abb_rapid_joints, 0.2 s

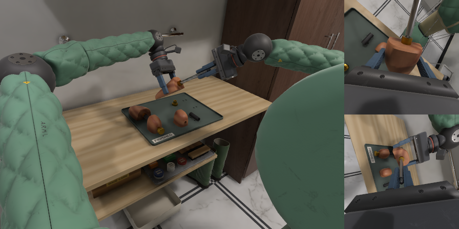R joints 116 69 -96 128 -91 45 -44, 690 -207 271, 59 58 -56, 65 7 76, 11. L joints 106 12 -99 72 142 -98 100, 769 -126 185, -58 -17 -80, -56 80 23, 83. Torso joints 462. Base. Camera 58 206 546, 77 -37 -52, -41 -91 4
T_ROB_R: MoveAbsJ [115.5,68.5,-95.6,127.9,-90.7,45.3,-43.8], vmax, fine, tool0;
T_ROB_R: g_MoveTo 11.1;
T_ROB_L: MoveAbsJ [106.1,12.2,-99.3,72.1,142.4,-97.9,99.8], vmax, fine, tool0;
T_ROB_L: g_MoveTo 83.2;
Set_torso [462.4];
Set_base [0.0,0.0,0.0];

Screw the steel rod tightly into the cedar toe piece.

T_ROB_R: MoveAbsJ [116.1,68.6,-96.4,128.0,-90.7,44.5,-15.0], vmax, fine, tool0;
T_ROB_R: g_MoveTo 0.2;
T_ROB_L: g_MoveTo 73.3;
